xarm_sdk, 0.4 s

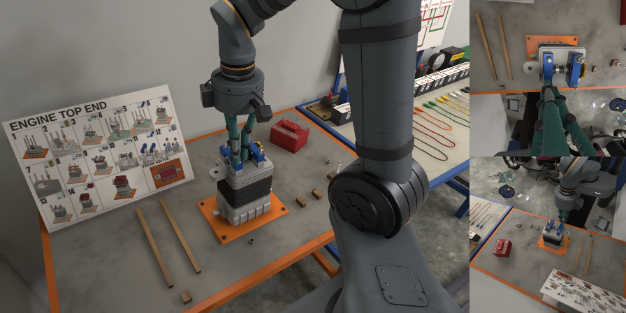R 485 -36 240, -2 -2 -100, 69 -72 1, 11. Base. Camera 36 242 684, 65 -39 -65, -50 -87 2
arm.set_servo_cartesian([484.7, -35.8, 240.4, 179.6, 1.6, 43.7])
arm.set_gripper_position(76)
base.move(0.0, 0.0, 0.0)

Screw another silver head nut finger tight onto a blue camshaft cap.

arm.set_servo_cartesian([484.9, -35.3, 240.3, 178.5, 0.5, -10.1])
arm.set_gripper_position(0)
base.move(0.0, -0.1, 0.0)
